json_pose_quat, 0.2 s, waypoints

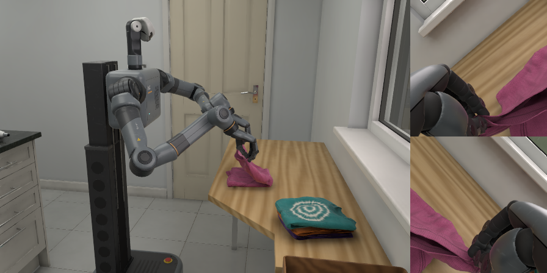R 558 -130 154, 8 2 -100, 97 25 8, 0, tips 16 51 118, 24 55 123, 6 58 124, -13 52 121. L 528 115 155, 6 -1 -100, -99 9 -6, 0, tips 17 -45 120, 24 -57 124, 6 -56 124, -13 -51 121. Base. Camera 576 -1524 614, -13 96 -26, 99 14 0
{"right": {"position": [0.558, -0.130, 0.154], "rotation": [0.025, 0.613, 0.789, 0.032], "gripper": 0.000, "thumb": [0.016, 0.051, 0.118], "index": [0.024, 0.055, 0.123], "middle": [0.006, 0.058, 0.124], "ring": [-0.013, 0.052, 0.121]}, "left": {"position": [0.528, 0.115, 0.155], "rotation": [0.020, -0.676, 0.737, -0.024], "gripper": 0.000, "thumb": [0.017, -0.045, 0.120], "index": [0.024, -0.057, 0.124], "middle": [0.006, -0.056, 0.124], "ring": [-0.013, -0.051, 0.121]}, "base": [0.000, 0.000, 0.000]}

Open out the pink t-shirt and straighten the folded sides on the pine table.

{"right": {"position": [0.570, -0.130, 0.166], "rotation": [0.022, 0.621, 0.783, 0.030], "thumb": [0.021, 0.072, 0.105], "index": [0.022, 0.036, 0.114], "middle": [0.006, 0.047, 0.119]}, "left": {"position": [0.545, 0.116, 0.167], "rotation": [0.016, -0.668, 0.744, -0.021], "thumb": [0.022, -0.073, 0.104], "index": [0.022, -0.034, 0.113], "middle": [0.006, -0.044, 0.119]}}
